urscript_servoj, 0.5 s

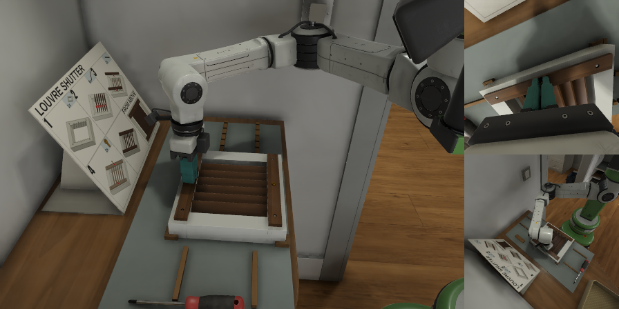R joints 69 85 -95 94 -96 85 40, 780 -164 72, 0 0 -100, -25 -97 0, 8. Torso joints 365. Base. Camera 706 558 617, -3 -83 -56, -100 2 2
servoj([1.2054, 1.4755, -1.6610, 1.6466, -1.6729, 1.4889, 0.6976])
rq_move(234)
set_torso([0.365])
set_base([0.000, 0.000, 0.0000])

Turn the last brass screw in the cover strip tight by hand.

servoj([1.2061, 1.4725, -1.6588, 1.6477, -1.6768, 1.4905, 0.8280])
rq_move(255)
